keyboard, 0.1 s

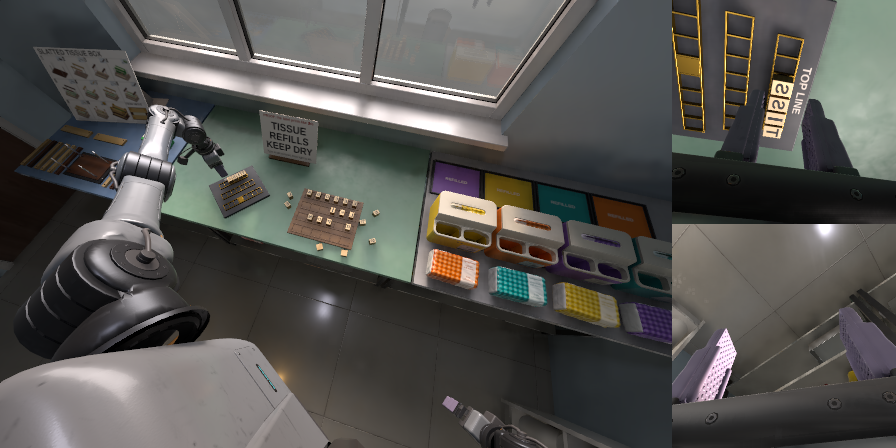R 346 765 -236, 0 100 0, -71 0 71, 94. L -471 752 578, -1 100 0, -54 -1 84, 36. Base. Head 45 66. Camera 1652, 0 91 41, 100 0 0

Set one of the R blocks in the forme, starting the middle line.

L> r3
